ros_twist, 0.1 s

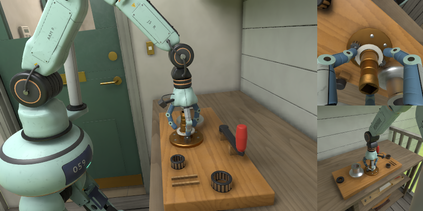R 428 153 89, 0 0 -100, -42 91 0, 64, tips 0 -39 147, 35 20 147, -35 20 146. Camera 587 -465 414, -36 87 -34, 93 34 -11

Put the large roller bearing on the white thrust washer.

twist: {linear: {x: 0.004, y: -0.009, z: 0.140}, angular: {x: 0.00, y: 0.00, z: 0.00}}
gripper: {position: 0.061}
thumb: {thumb_x: 0.000, thumb_y: 0.000, thumb_z: 0.000}
index: {index_x: -0.019, index_y: -0.011, index_z: -0.001}
middle: {middle_x: 0.000, middle_y: 0.000, middle_z: 0.000}
